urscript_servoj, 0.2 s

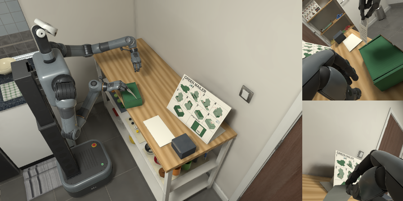R joints -15 12 -47 121 -80 -72 91, 458 -115 1056, 72 -16 -67, 52 -51 68, 0, tips 17 40 123, 24 50 124, 6 45 64, -14 43 57. L joints 53 31 -29 71 90 -87 -62, 631 85 1030, -2 -10 -99, 12 99 -10, 15, tips 17 -31 123, 25 -63 125, 6 -63 124, -13 -40 67. Torso joints 745. Base. Camera 48 -1223 2113, 34 62 -71, 87 -49 0
servoj([-0.2533, 0.2129, -0.8259, 2.1197, -1.3953, -1.2634, 1.5891]) # right
rq_move(255) # right
set_thumb([0.017, 0.040, 0.123]) # right
set_index([0.024, 0.050, 0.124]) # right
set_middle([0.006, 0.045, 0.064]) # right
set_ring([-0.014, 0.043, 0.057]) # right
servoj([0.9322, 0.5353, -0.5074, 1.2449, 1.5625, -1.5262, -1.0772]) # left
rq_move(214) # left
set_thumb([0.017, -0.031, 0.123]) # left
set_index([0.025, -0.063, 0.125]) # left
set_middle([0.006, -0.063, 0.124]) # left
set_ring([-0.013, -0.040, 0.067]) # left
set_torso([0.745])
set_base([0.000, 0.000, 0.0000])

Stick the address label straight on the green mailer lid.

servoj([-0.1827, 0.2149, -0.8824, 1.9317, -1.5787, -1.2922, 1.8352]) # right
set_thumb([0.019, 0.045, 0.122]) # right
set_index([0.024, 0.046, 0.123]) # right
set_middle([0.006, 0.045, 0.063]) # right
set_ring([-0.013, 0.043, 0.057]) # right
servoj([0.9337, 0.5353, -0.5067, 1.2439, 1.5635, -1.5277, -1.0767]) # left
rq_move(213) # left
set_ring([-0.013, -0.041, 0.067]) # left
set_torso([0.744])
